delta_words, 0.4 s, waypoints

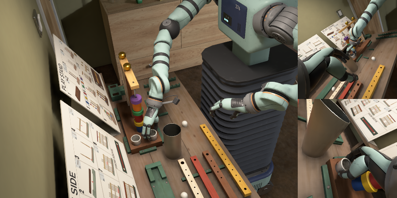R -63 832 771, -1 99 -10, -55 -9 -83, 33, tips 13 15 104, 18 61 105, 3 60 105. L 194 679 700, -19 93 30, 96 25 -16, 51, tips 12 -7 105, 18 -71 105, 4 -71 105. Base. Camera 882, -6 64 77, 100 9 0

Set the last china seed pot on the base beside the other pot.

R right 1 down 6 near 1 tipaway 0 close 14t501511498i500492499m500497499 L right 1 open 1t500500500i500500500m500500500 B500500500
